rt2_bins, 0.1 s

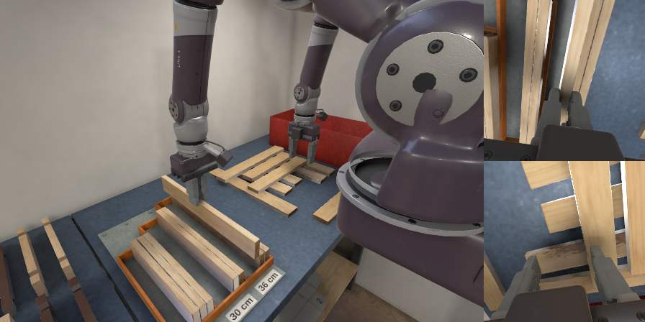R 434 -243 86, -2 0 -100, 100 -4 -2, 63. L 460 176 114, 2 0 -100, 0 -100 0, 13. Base. Camera 31 448 456, 64 -63 -44, -71 -71 -2

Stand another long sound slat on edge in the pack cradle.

0 128 127 124 128 127 129 83 128 128 128 128 128 128 254 128 128 128
